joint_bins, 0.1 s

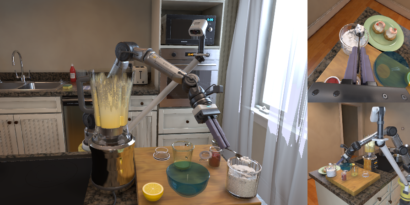R joints -52 31 -6 92 -51 30 -119, 454 436 166, 70 27 -66, 44 -89 10, 6. Camera 1061 137 464, -96 13 -25, 13 99 1

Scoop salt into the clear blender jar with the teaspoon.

129 135 124 111 154 149 101 1
